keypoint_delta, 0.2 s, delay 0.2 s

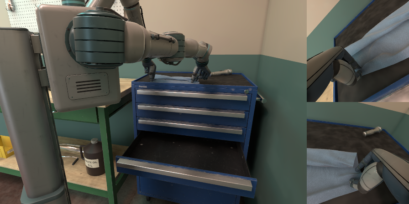R 242 205 1043, -32 91 28, 71 4 70, 9, tips 17 25 122, 16 61 122, 6 36 87, -9 32 78, -18 32 70. L -10 205 1098, 0 100 0, -28 0 -96, 0, tips 14 -43 119, 17 -57 121, 7 -32 70, -8 -29 64, -17 -31 56. Camera 606, -1 30 95, 100 2 0

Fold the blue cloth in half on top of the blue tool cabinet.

R500504500506501506493500493t502537487i505472489m501498494r500499495l502499495 L501506502498499498498499498t504478488i505527488m500500500r500500498l500500501
